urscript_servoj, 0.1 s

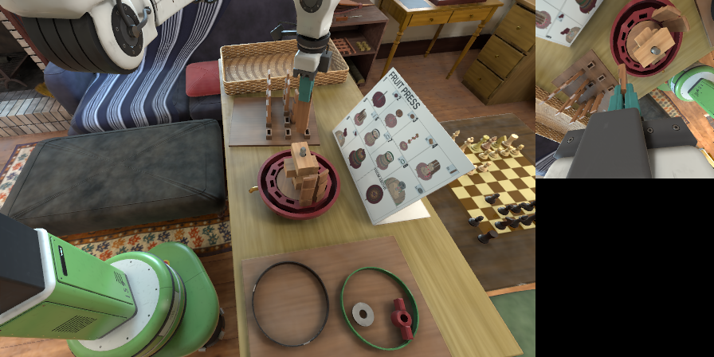R joints -48 85 88 115 -86 -94 -9, 713 -59 314, 1 0 -100, -84 -55 -1, 8. Torso joints 549. Base. Camera 330 -452 705, 32 48 -82, 82 -57 -1
servoj([-0.8449, 1.4880, 1.5400, 2.0051, -1.5001, -1.6353, -0.1621])
rq_move(234)
set_torso([0.549])
set_base([0.000, 0.000, 0.0000])

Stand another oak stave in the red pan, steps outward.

servoj([-0.7585, 1.5201, 1.5324, 1.9900, -1.5317, -1.6261, 0.1054])
rq_move(255)
set_torso([0.551])
set_base([0.000, 0.000, 0.0002])
